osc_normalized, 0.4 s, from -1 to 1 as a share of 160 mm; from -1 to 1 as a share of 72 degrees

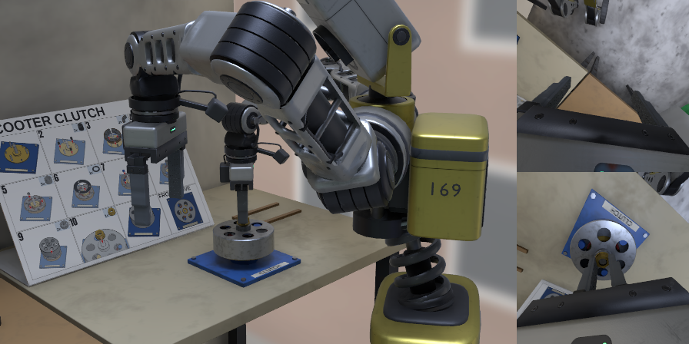R 344 -230 110, 0 -1 -100, -28 96 -1, 21. L 319 248 296, 0 0 -100, 0 100 0, 110. Base. Camera -76 1138 618, 26 -92 -28, -96 -27 -1

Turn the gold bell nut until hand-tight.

[0.001, -0.002, 0.000, 0.002, -0.001, -0.641, 1.00, 0.000, 0.000, 0.000, 0.000, 0.000, 0.000, -1.00, 0.000, 0.000, 0.000]
